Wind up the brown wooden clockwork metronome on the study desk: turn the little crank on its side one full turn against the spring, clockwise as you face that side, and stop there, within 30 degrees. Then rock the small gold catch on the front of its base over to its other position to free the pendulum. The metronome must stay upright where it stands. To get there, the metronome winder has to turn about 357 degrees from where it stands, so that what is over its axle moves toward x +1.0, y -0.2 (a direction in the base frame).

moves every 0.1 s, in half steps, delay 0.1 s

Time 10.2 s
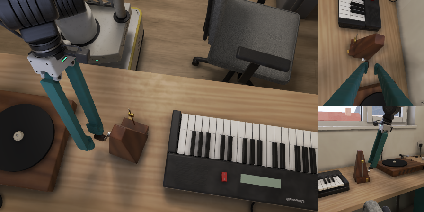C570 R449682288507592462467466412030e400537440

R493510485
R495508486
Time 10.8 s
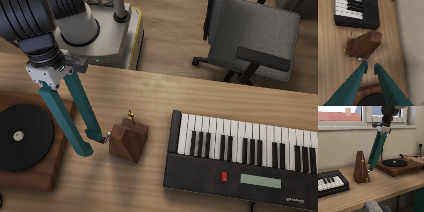C570 R447685284507592462467466412029e401538436

R500494503500502500504
R500490507500506497500
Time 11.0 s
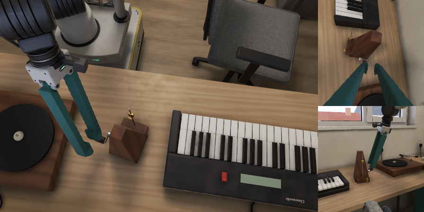C570 R447685284507592462467466412029e401538436

R502486516501514494500
R504486525502522493500
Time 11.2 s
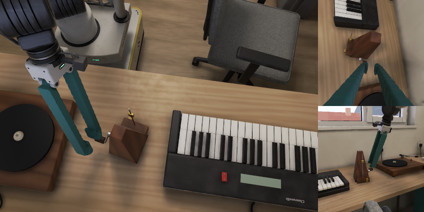C570 R447684285507592462465466413030e401537437

R508488540503528490500
R512492552503532488500
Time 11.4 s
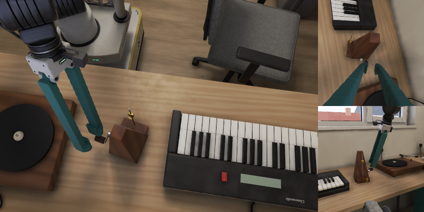C570 R448682288506592462455468417033e400537440

R516498563505532486500
R521508567505532486500
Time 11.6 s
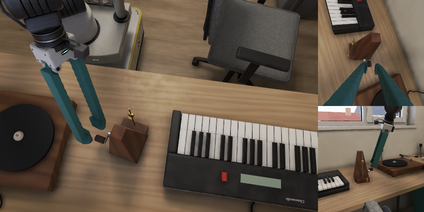C570 R449681294506592461444471423033e399537445

R525514569506534485500
R529518568506534485500
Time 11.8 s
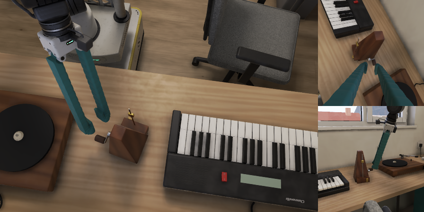C570 R452682302505592461433475430033e397537450

R532524561507532487500
R535528556507532487500
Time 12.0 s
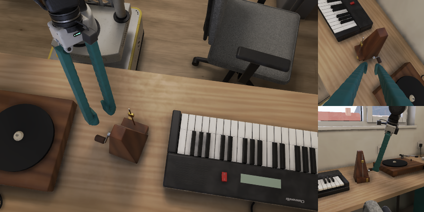C570 R455684309505592462424479439033e395537453

R538534546506532485500
R539534538506534485500
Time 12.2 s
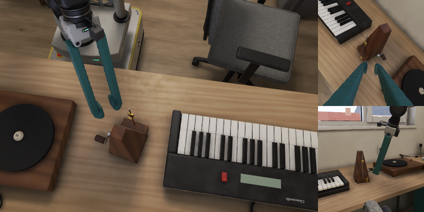C570 R459688314504593463416483449033e394537454

R540536522508534484500
R540536510506532485500
